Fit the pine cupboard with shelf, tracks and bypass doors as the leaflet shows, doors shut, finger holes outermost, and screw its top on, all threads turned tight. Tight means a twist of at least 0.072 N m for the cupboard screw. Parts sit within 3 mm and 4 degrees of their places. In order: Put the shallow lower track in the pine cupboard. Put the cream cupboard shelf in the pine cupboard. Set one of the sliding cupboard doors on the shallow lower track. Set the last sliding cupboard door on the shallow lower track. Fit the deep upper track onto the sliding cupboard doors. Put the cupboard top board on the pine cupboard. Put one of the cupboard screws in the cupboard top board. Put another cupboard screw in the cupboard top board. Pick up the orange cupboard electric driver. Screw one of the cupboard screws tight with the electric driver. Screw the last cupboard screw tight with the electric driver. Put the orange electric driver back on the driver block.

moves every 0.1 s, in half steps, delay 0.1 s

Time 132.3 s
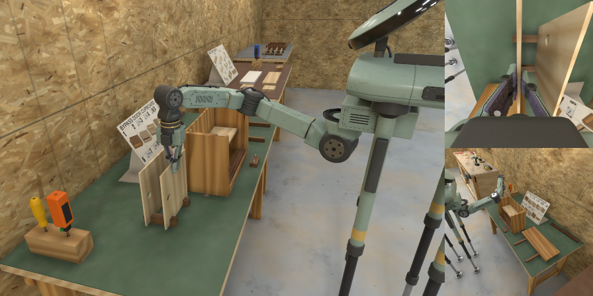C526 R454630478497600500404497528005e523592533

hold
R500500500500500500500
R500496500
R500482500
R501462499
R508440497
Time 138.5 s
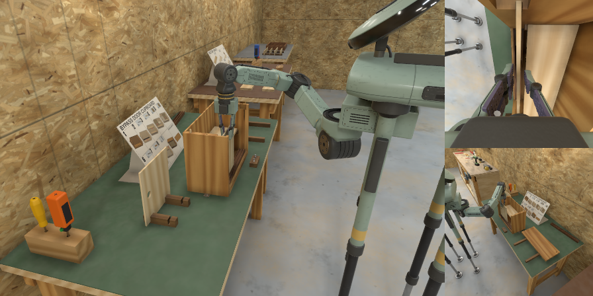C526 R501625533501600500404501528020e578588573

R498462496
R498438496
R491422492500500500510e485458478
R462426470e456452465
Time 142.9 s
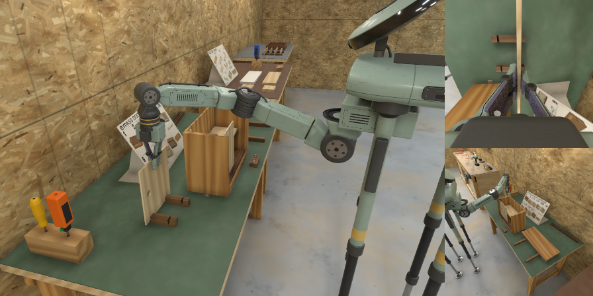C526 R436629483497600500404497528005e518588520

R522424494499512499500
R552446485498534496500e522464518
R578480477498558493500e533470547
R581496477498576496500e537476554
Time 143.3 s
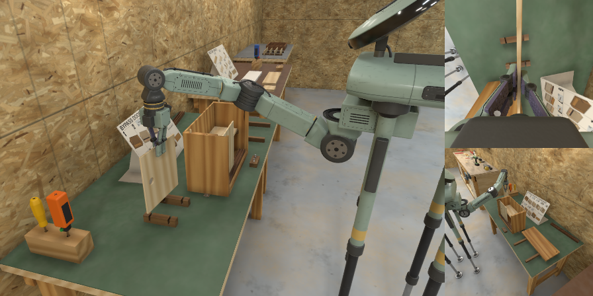C526 R444615481498600500411498545005e521581520

R574498479497590497500e537474545
R570500481499596499500e528486540
R567500481500596497500e524492533
R567500481499596499500e517502532
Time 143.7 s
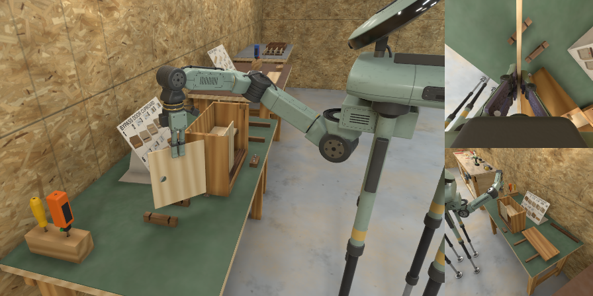C526 R460615476498600500458499591005e528576530

R569500479499596499500e518504531
R569500482499596499500e515506528
R565500484499596499500e518498522
R563500488499596499500e518498522
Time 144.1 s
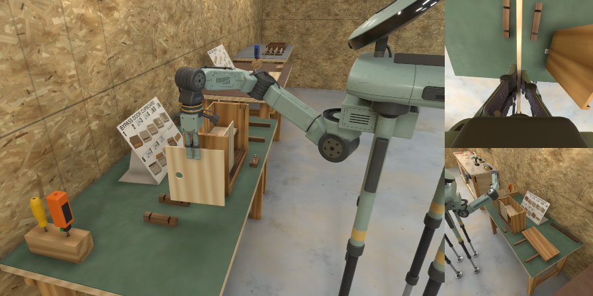C526 R473615472498600500520500598005e533577537

R562500492500596497500e515504522
R561500494499596499500e518500522
R558502494499594499500e518498519
R558502497499594499500e520494519
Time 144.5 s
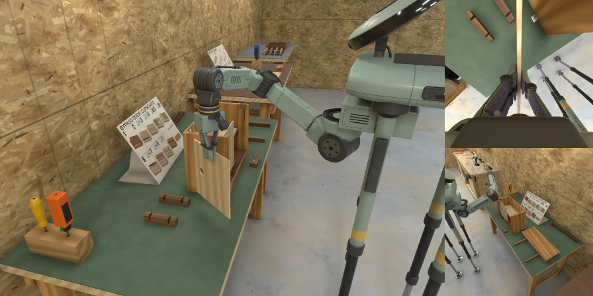C526 R488615470499600501585501552005e537576542

R559500501499594499500
R562500525500588500500
R563500556501574499500
R553502590500548497500
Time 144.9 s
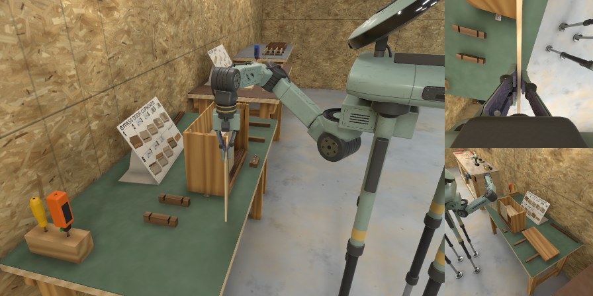C526 R501616473499600501599501488005e545572548

R544502612499522499500
R537500622499508499500e593532570
R536500626e604522559
R534500622e599524549
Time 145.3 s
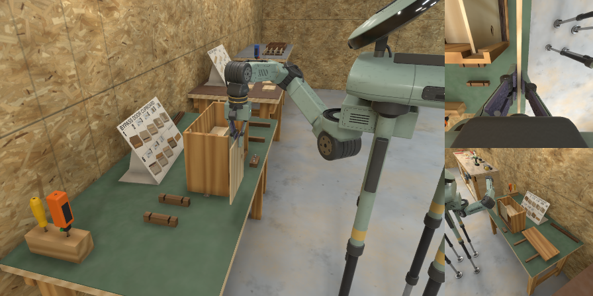C526 R511616497499600500596500472005e565575563

R534500622
R534502625
R534502625e598518521
R534502625e598508509
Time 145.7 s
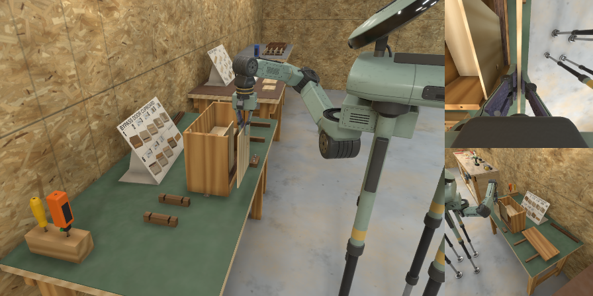C526 R518617524500600500596500472005e586583573

R535500623e592502501
R533502623e582502497
R530502623e565510498
R514506606e537510499
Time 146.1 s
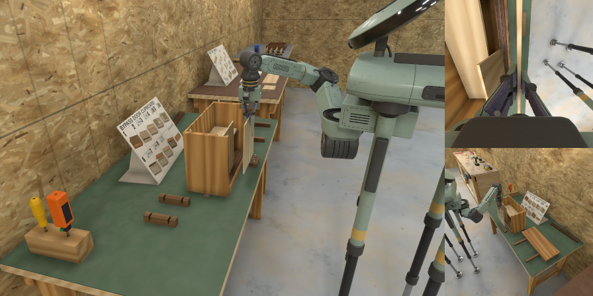C526 R526617550500600500596500472005e606584574

R489510585500498500500e513492495
R465514563499498501500e486490498
R451518547499500501500e465502505
R451516529499500501500e461508507
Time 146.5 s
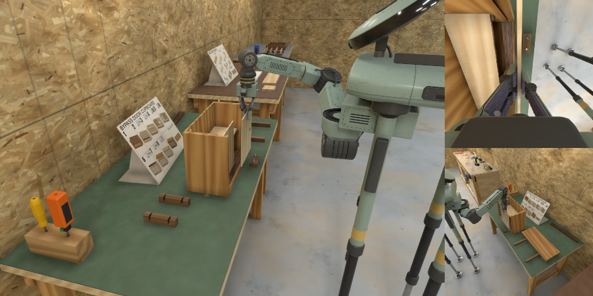C526 R522620567500600498596500472005e610585574

R462512517e468506505
R479506508e483504503
Re496502502
R500500500499500501500
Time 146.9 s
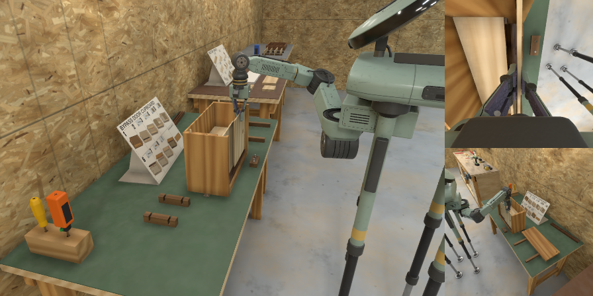C526 R516622571499600498596500472005e603586575

R500498500
hold
R500498506
R502500513
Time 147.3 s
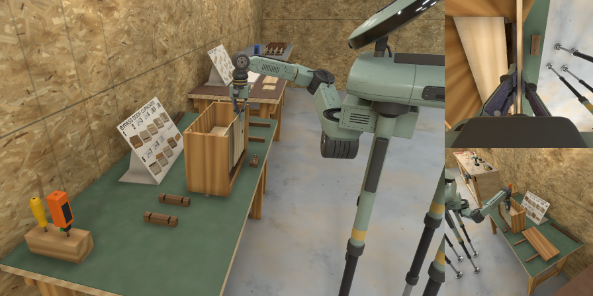C526 R516622571499600497596500472005e603586575

R503502511501500499500
R502506507
R500508503
R500510500
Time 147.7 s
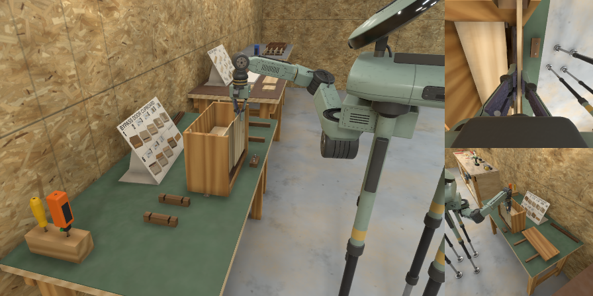C526 R516623573500600498596500472005e603587575

R500508500
R500504500497500500500
R500502500500500500500
R501504501
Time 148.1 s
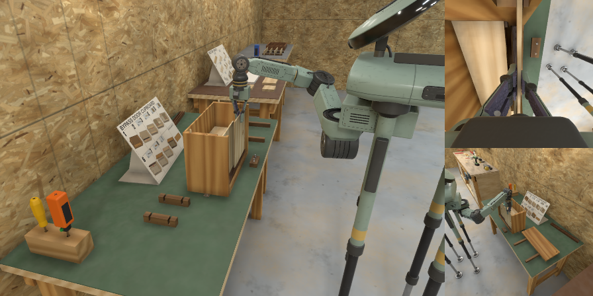C526 R516624573500600497596500472005e603588575

R503504503504500498500
R502502504
R500500503
R500500503500500500500
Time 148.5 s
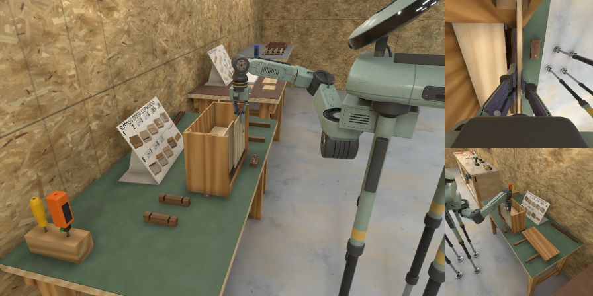C526 R516625573500600500596500472005e603587575

hold
hold
R500500500
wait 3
R500500500500500500514
hold
hold
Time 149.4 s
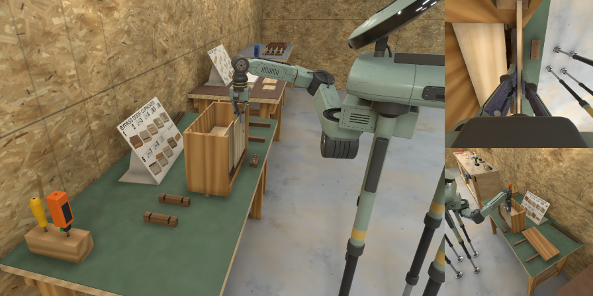C526 R516625574500600500596500472008e603587575

hold
hold
hold
R500494500
R501476501
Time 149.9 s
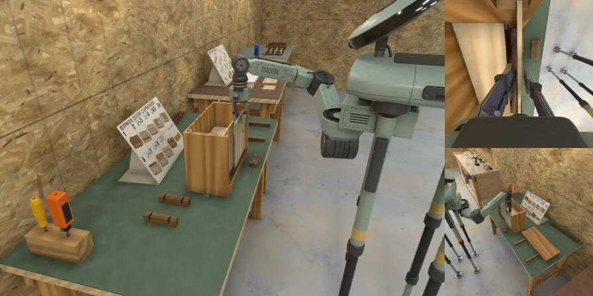C526 R516625573500600500596500472020e603587575

R501452501
R500426500
R497408500e482452481
R499404499e482450478
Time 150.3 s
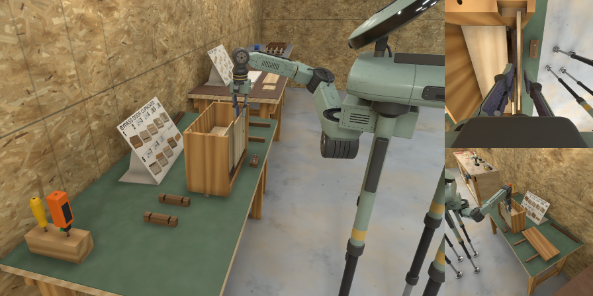C526 R516615574500600500596500472020e602583574

R500414500e481458479
R500438500e484470485
R500464500
R500484500
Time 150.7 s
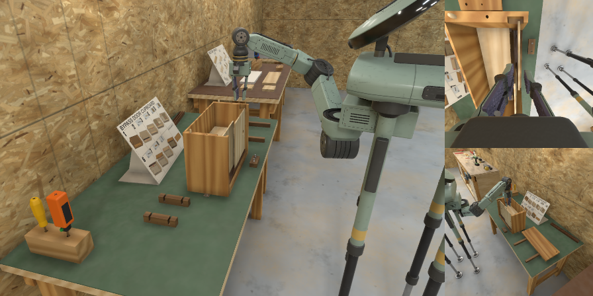C526 R516597574500600500596500472020e598574570

hold
hold
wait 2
R499502501
hold
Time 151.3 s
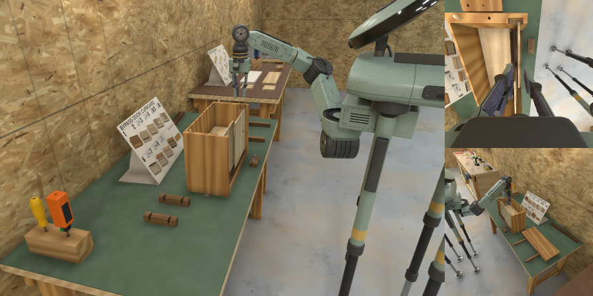C526 R516595574500600500596500472020e597573569

hold
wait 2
B502498501
B504494502
B507490502
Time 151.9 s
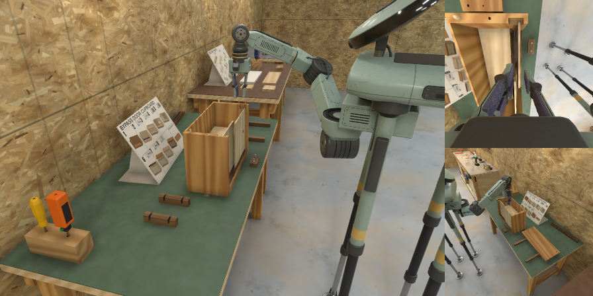C526 R516595574500600500596500472020e597573569

B510487503
B512484504
B514481505
B517478505
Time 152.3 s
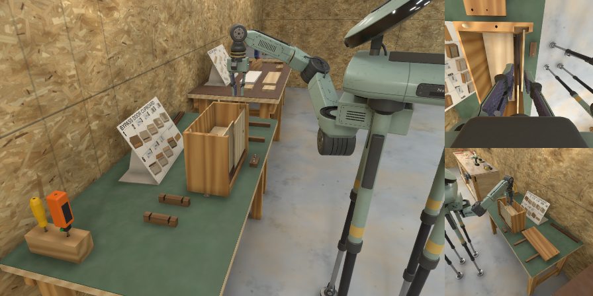C526 R514595578500600500596500473020e595573576

B519475505
B521473506
B523469508
B525467508
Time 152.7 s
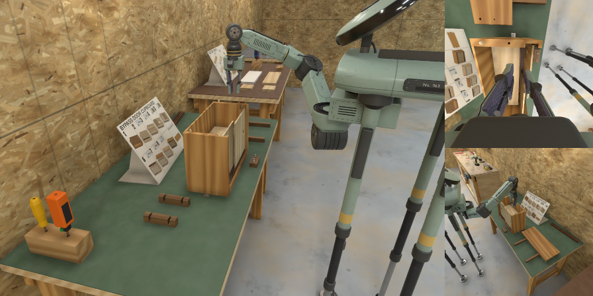C526 R510595590500600500597500475020e591573588

B527465508
B528463509
B529461510
B531459510
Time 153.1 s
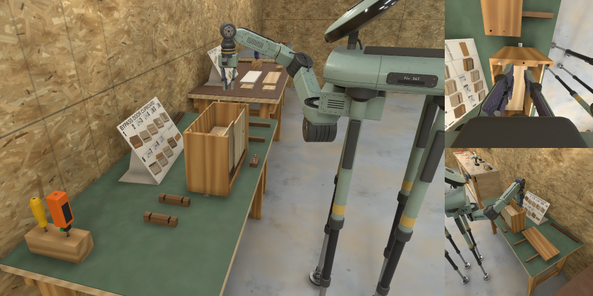C526 R504595605500600500597500477020e585573605

B532459510
B533458510
B533457510
B534455511
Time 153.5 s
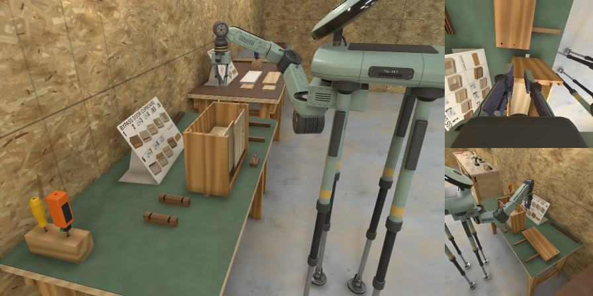C526 R496595623500600500598500480020e577573625

B534455511
B534455511
B534456510
B534456511
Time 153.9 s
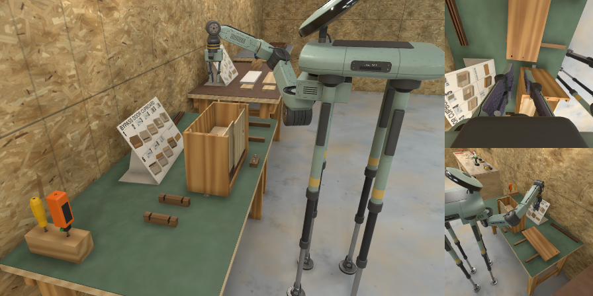C526 R488595640500600500599500483020e567573647

B533457511
B533457510
B531458510
B530460509
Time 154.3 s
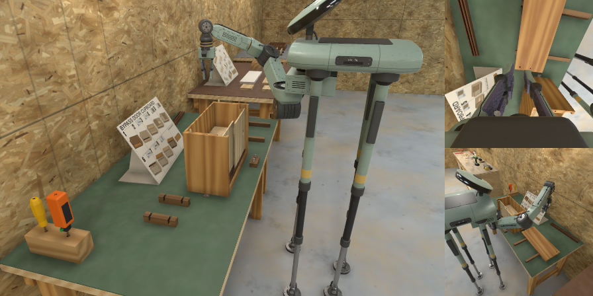C526 R477595661500600500599500487020e557573668

B529462509
B527465509
B525467508
B524469507
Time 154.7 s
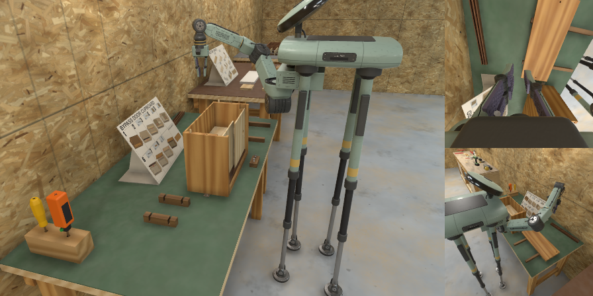C526 R468595677500600500599499489020e548573686

B522471507
B520473507
B518476506
B516479505
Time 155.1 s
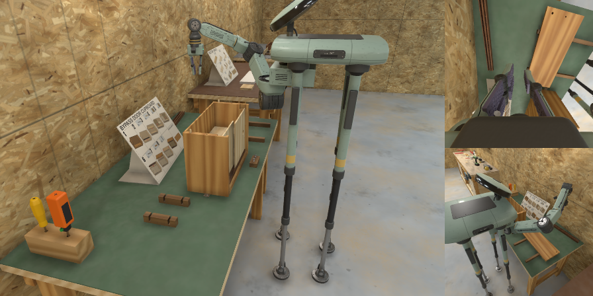C526 R461595689501600500600499492020e541573700

B514482504
B511485503
B508489503
B506493502
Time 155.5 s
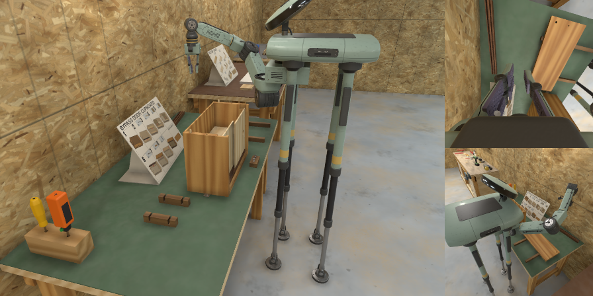C526 R456595696501600500600499493020e536573709

B503496501
hold
hold
hold
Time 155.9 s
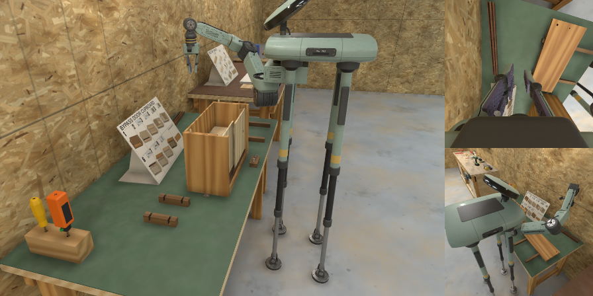C526 R455595698501600500600499493020e535573711

hold
hold
hold
R490516502500500500535
R480534504500502500500
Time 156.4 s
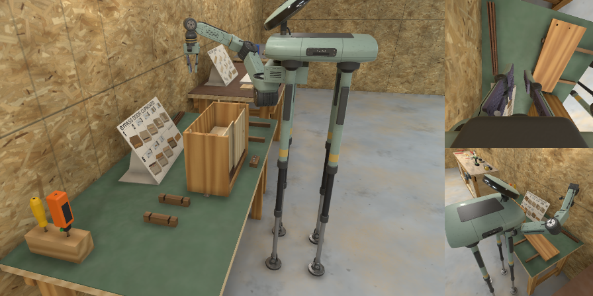C526 R455595698500600500600500493020e535573711

R465558505
R455578507500504500500
R445594509e466540510
R440602512501504501500e465542508
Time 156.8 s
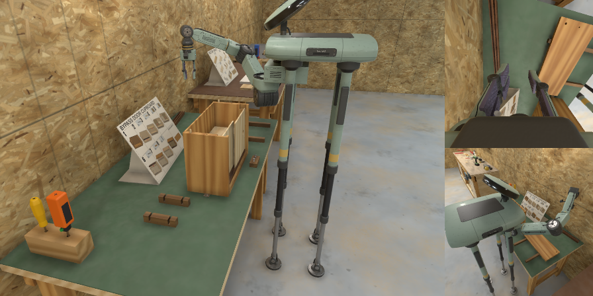C526 R448607699501600500600499491042e530579713

R438604511501504501500e459546506
R438604511500504503500e461550504
R438604511500504503500e456550500
R438604511501504501500e455552496
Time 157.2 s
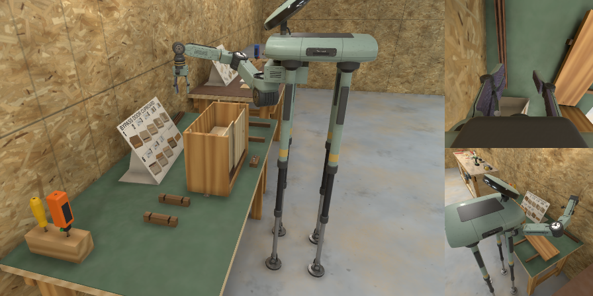C526 R435629701501600500599499489055e521589714

R442596509501504501500e457548493
R452580510500504503500e463542493
R465560508e473532494
R477538504
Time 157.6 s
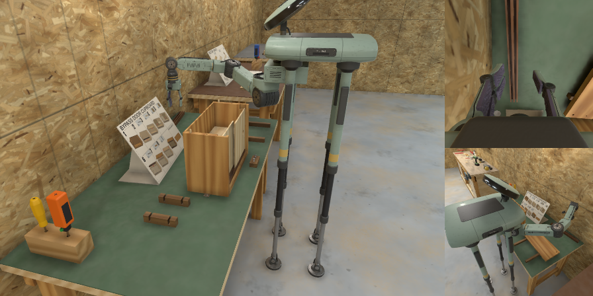C526 R423650704501600500599499486055e511599712

R489516503
R497504500
R500500500
hold
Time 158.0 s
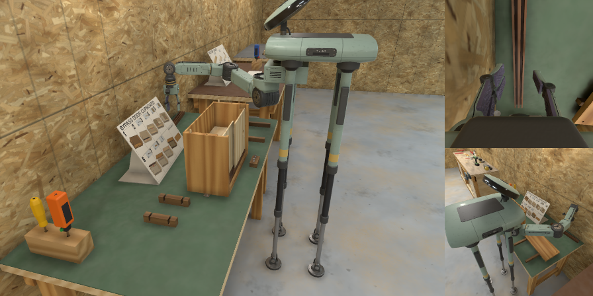C526 R420655704500600500599500485055e509602712

hold
hold
hold
R500498500
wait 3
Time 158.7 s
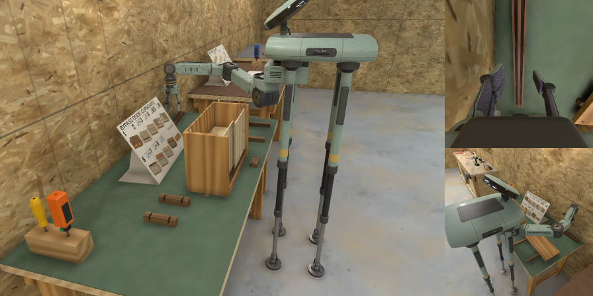C526 R420655704500600500599500485055e509602712

R500516500
R500534500
R500556500500502500500
R500568500e503528506
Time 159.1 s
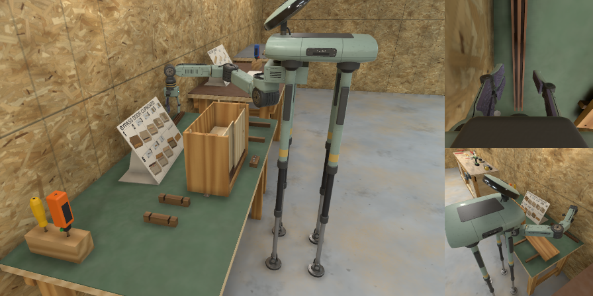C526 R420660704500600500599500485055e509604712

R501566499
R500552500
R500542500
R500532500
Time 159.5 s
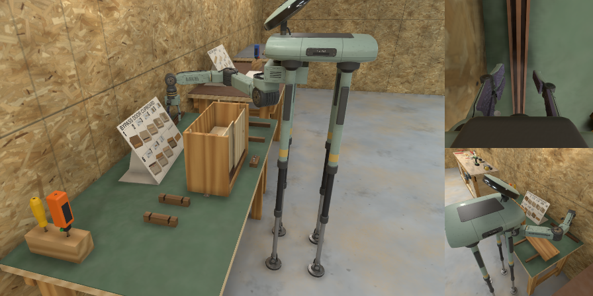C526 R420673704500600500599500485055e510610713

R500518500
hold
hold
R500498500501500499467
hold
